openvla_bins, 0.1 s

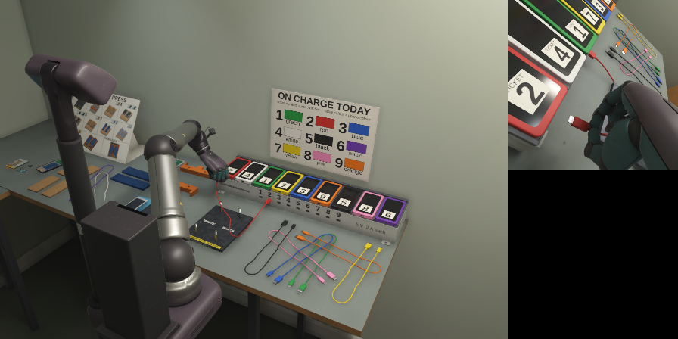R -141 51 1739, -2 88 47, 86 25 -44, 0, tips 16 39 107, 19 51 108, 7 45 64, -10 43 57, -22 41 52. Base. Camera 1802, 0 -87 -49

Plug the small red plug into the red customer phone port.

128 128 128 128 128 128 0 128 128 128 128 128 128 128 128 128 128 128 128 128 128 128 128 128 128
